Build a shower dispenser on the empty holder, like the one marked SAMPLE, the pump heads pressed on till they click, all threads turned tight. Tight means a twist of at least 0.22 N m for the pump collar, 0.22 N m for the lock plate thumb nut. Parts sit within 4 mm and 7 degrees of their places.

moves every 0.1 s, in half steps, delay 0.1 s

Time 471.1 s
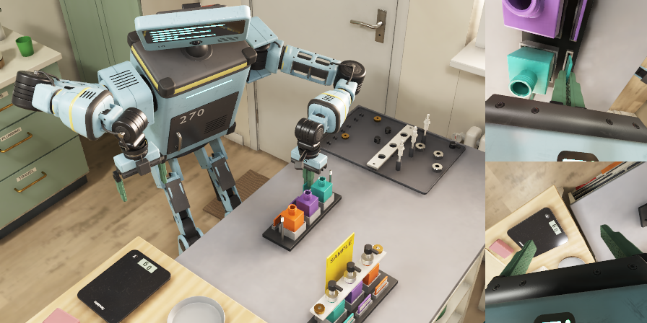C539 R417763545500600500583500555110e348699578 L536823611500600499423500564004e576763677

L502508501
L502518501
L500522500
L500520500
L500518500
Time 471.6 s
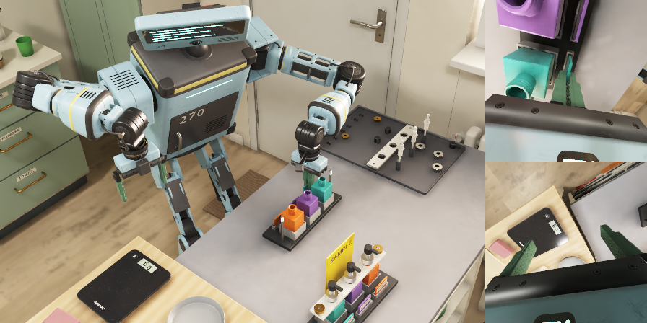C539 R417763545500600500583500555110e348699578 L537827612500600500423500564004e576765678

L500518500
L500518500500500500500
L500514500
L500508500
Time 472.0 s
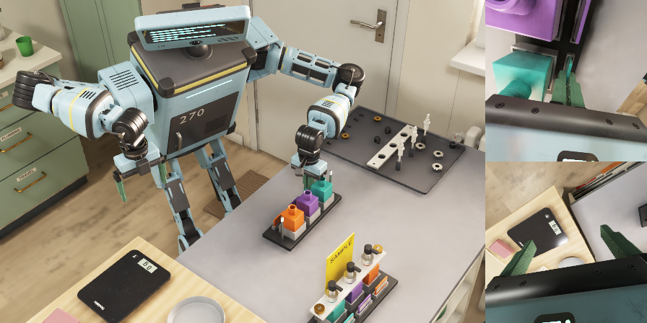C539 R417763545500600500583500555110e348699578 L537830612500600500423500564004e575766677

hold
hold
L500504500500500500510
L500500500
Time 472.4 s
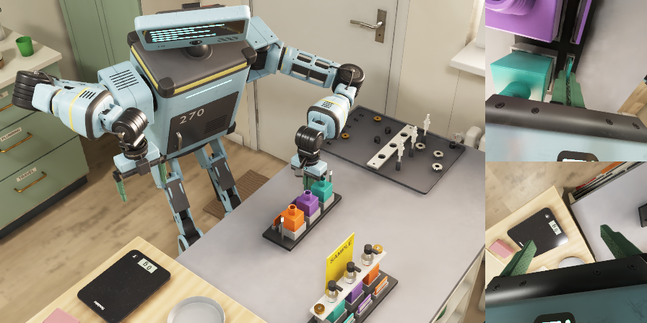C539 R417763545500600500583500555110e348699578 L537831612500600500423500564012e575766677

hold
hold
hold
hold
hold
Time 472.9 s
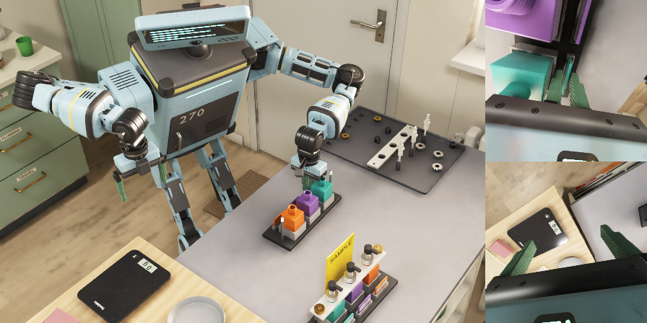C539 R417763545500600500583500555110e348699578 L537830611500600500423500564014e575766677

hold
L500488500
L501472502
L507450506
L513436514
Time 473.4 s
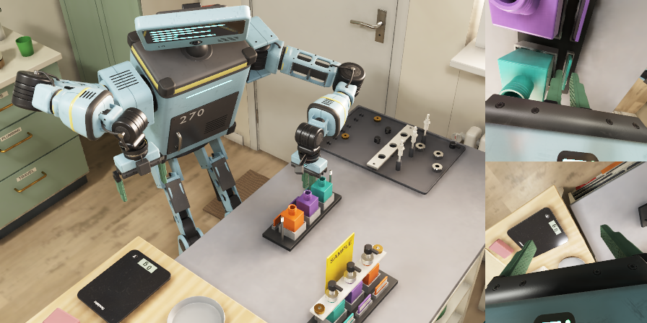C539 R417763545500600500583500555110e348699578 L537824612500600500423500564014e576764678

L529440532
L546456552502500501540
L561476566502500501540
L569492574500500500540e511476598
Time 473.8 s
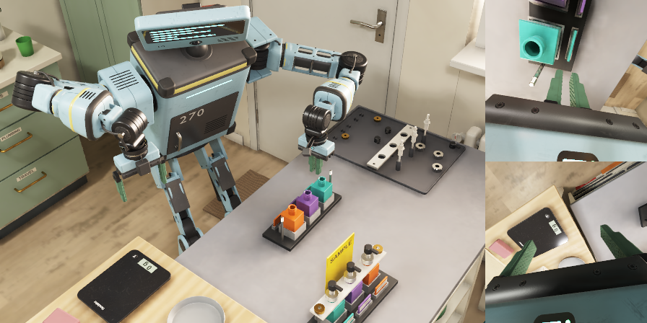C539 R417763545500600500583500555110e348699578 L546814622500600500423500564028e580758691

L571504577500500500529e506478603
L573510575500502500500e498482601
L575516574
L579514569
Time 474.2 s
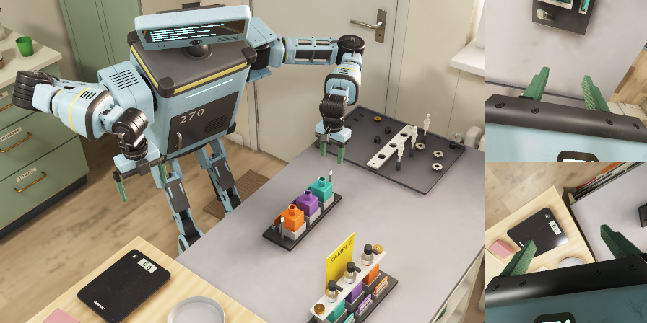C539 R417763545500600500583500555110e348699578 L562816639500600500423500564057e580754714

L582516565
L584514564
L585514562
L588514557
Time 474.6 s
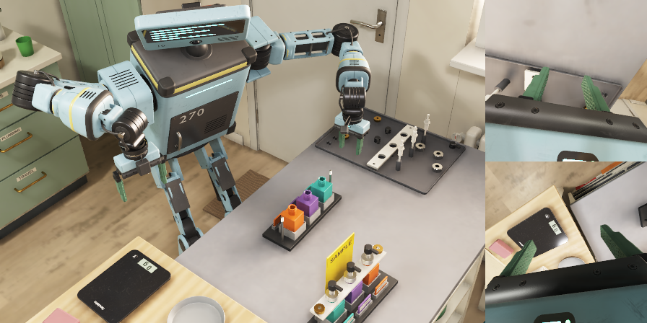C539 R417763545500600500583500555110e348699578 L581819653500600500423500564057e576751728

L589514555
L589514555501502498500
L591514553
L590514551
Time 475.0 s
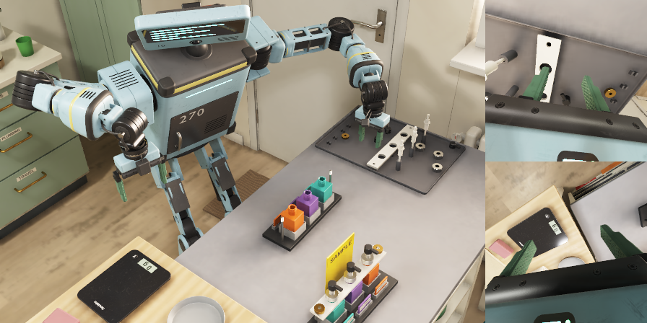C539 R417763545500600500583500555110e348699578 L598822663500600500424500565057e574750734

L583514545500500500500
L573512538
L555508527
L539504519
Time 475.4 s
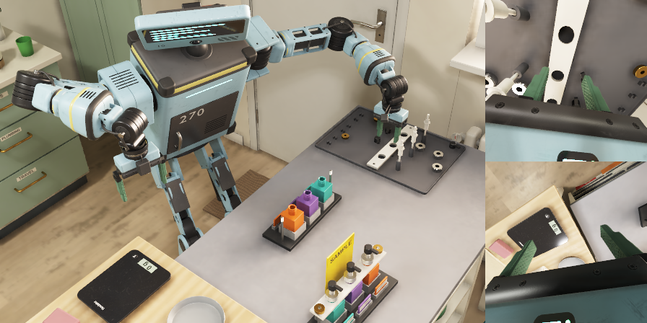C539 R417763545500600500583500555110e348699578 L616825673500600500424500565057e574750734

L524504511
L515502506
L509502505
L507502504
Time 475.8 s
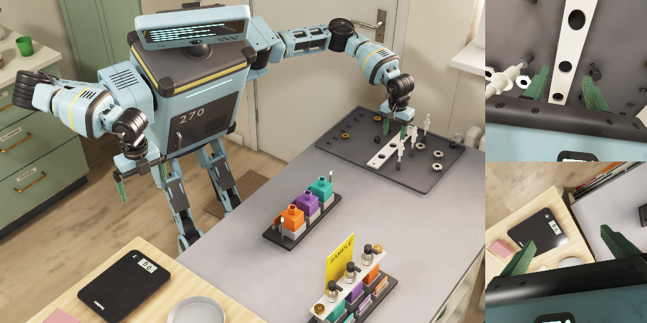C539 R417763545500600500583500555110e348699578 L620826675500600500424500565057e574750733

hold
L500500500
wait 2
L500508500
L498520499
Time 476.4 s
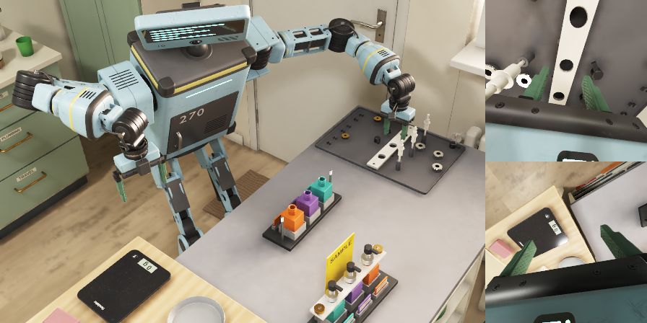C539 R417763545500600500583500555110e348699578 L621826675500600500424500565057e574751733

L497538497
L499546498
L498540499
L500526500e505500491
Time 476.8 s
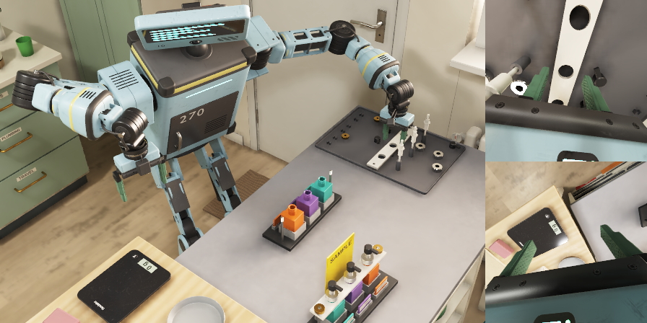C539 R417763545500600500583500555110e348699578 L620833675500600500424500565057e575753731

L500514500
L501502498501500498500
hold
L500500500500500500460
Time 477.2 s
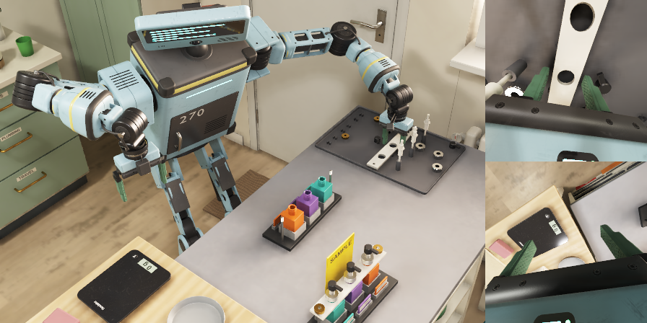C539 R417763545500600500583500555110e348699578 L620837675501600500424500565057e575753730

L500500500500500500460
L500500500500500500460
L500500500500500500460
L500500500500500500490
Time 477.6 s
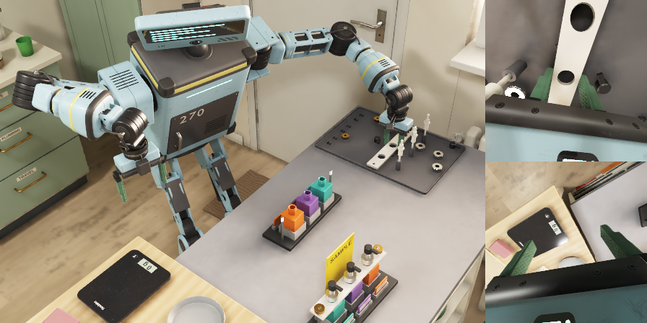C539 R417763545500600500583500555110e348699578 L620837675501600501424500565044e575753730

L500500500500500500490
L500500500500500500490
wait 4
L500488500
L500470500
L499446498
L495426495
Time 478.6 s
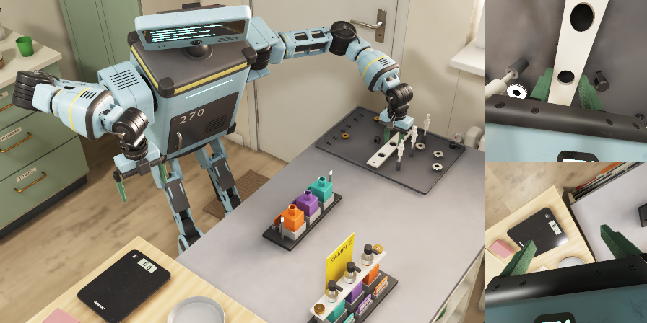C539 R417763545500600500583500555110e348699578 L620832675501600501424500565044e575751732

L489418487
L481418476
L469424461
L458434447
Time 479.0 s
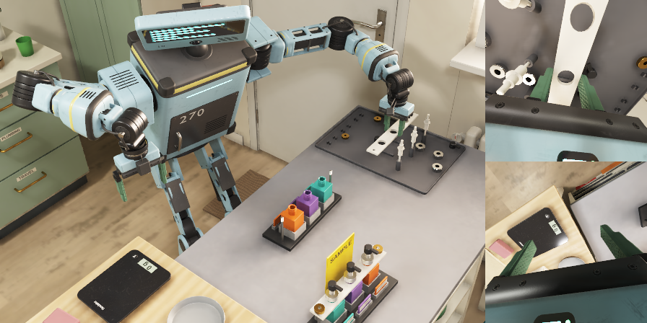C539 R417763545500600500583500555110e348699578 L617815671501600500424500565044e574748734

L446450432
L436466423
L433482418
L431492415
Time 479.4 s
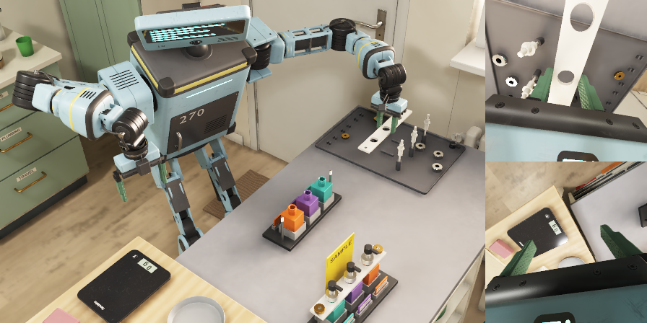C539 R417763545500600500583500555110e348699578 L604805656501600501424500565044e577749726

L431494415e516504438
L430494415499498502500e515500436
L430494415
L429496417
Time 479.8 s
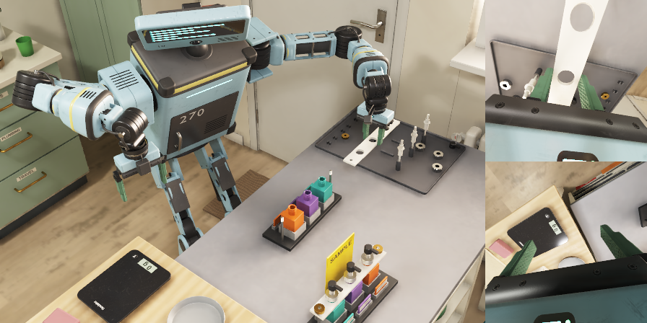C539 R417763545499600500583500555110e348699578 L589804637500600501423500564044e580750711

L431492415
L431494415
L431494415
L431494415
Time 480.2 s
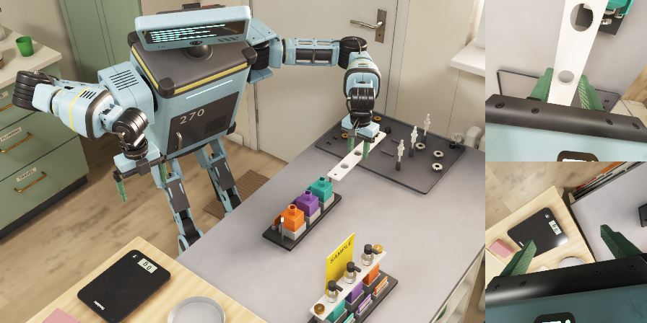C539 R417763545500600500583500555110e348699578 L574803619500600501423500564044e581752692

L431494415
L430496415
L431496417e472496410
L433496418498498499500e467494413
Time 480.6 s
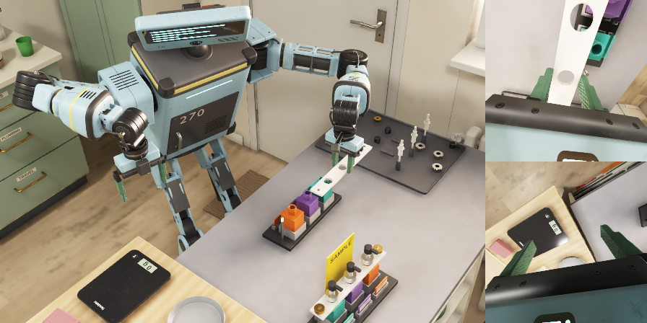C539 R417763545500600500583500555110e348699578 L559802600500600501423500564044e576752672

L436500421e464498418
L442510431
L456512447
L470514465
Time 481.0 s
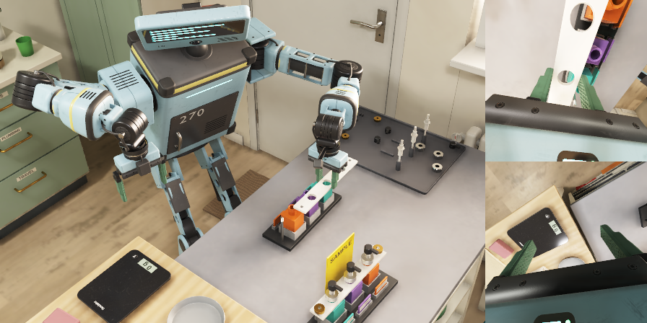C539 R417763545500600500583500555110e348699578 L545802584501600500423500564044e568753656

L484516481
L494514492
L499510498
L498506499
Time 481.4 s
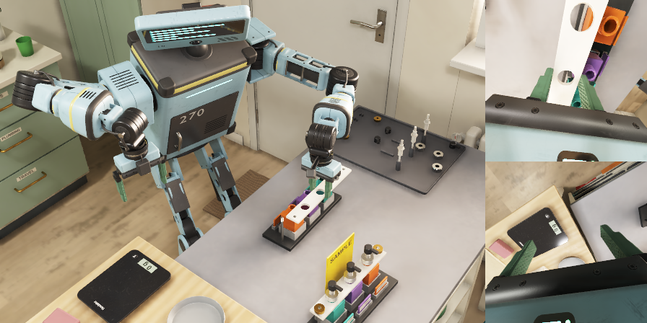C539 R417763545500600500583500555110e348699578 L542805580501600500423500563044e566754653

L498504499
hold
hold
L492500508
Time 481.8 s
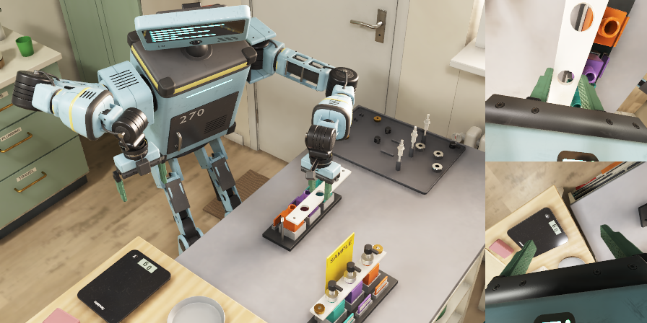C539 R417763545500600500583500555110e348699578 L542806580501600500423500564044e566755653

L481500516
L469500525
L461502531
L468508527
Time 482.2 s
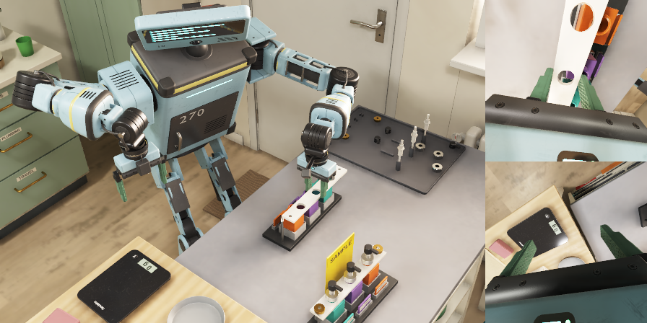C539 R417763545500600500583500555110e348699578 L537807584501600500423501564044e567755655

L481512518
L492514508
L498514501
L498514499499500502500
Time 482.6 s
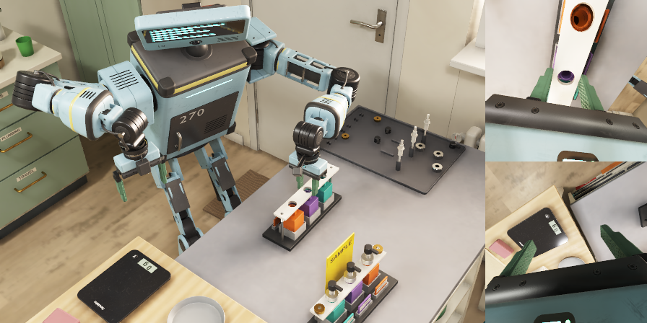C539 R417763545500600500583500555110e348699578 L533809588501600500423500564044e568757656

L498514499
hold
hold
L500498500
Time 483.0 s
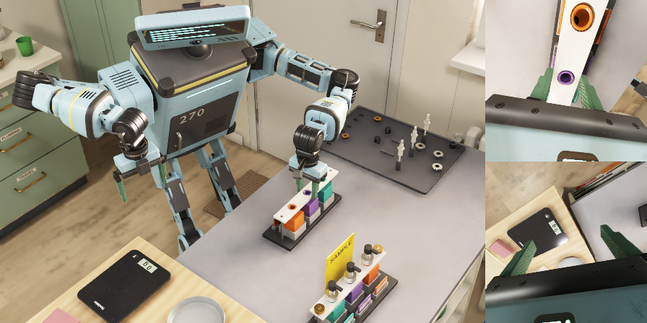C539 R417763545500600500583500555110e348699578 L533812587500600500423500564044e567758657

hold
L500500500
L500504500497500495500
L498510501494500492500
L498512501494500492500
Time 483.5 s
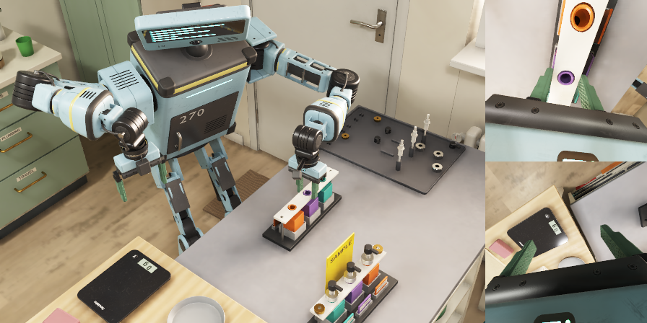C539 R417763545500600500583500555110e348699578 L533812587502600498423503563044e567758657

L499514502497500495500
L499514502500500500500
L499514502503500505500
L500512500506500508500
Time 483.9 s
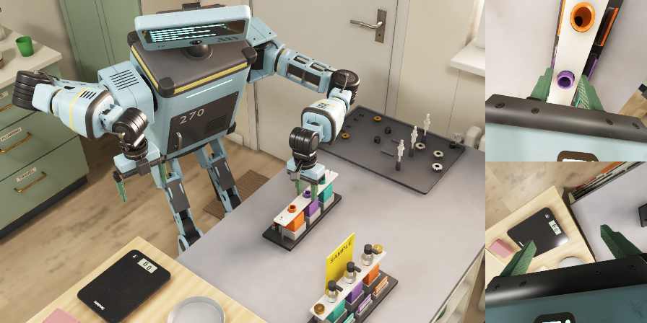C539 R417763545500600500583500555110e348699578 L533815588505600496423506563044e568759657

L500508500506500508500
L500506500503500505500
hold
hold
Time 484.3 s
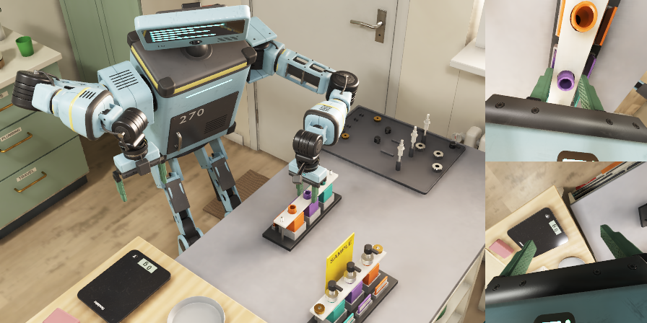C539 R417763545500600500583500555110e348699578 L533816588501600500423500563044e567760657

L500502500500500500511
L500500500
hold
hold
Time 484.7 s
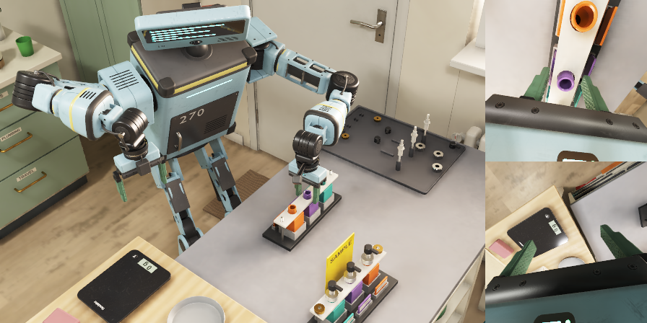C539 R417763545500600500583500555110e348699578 L533816588501600500423500563055e567760656

hold
hold
L500488500
L503474503
L515466514500494500500
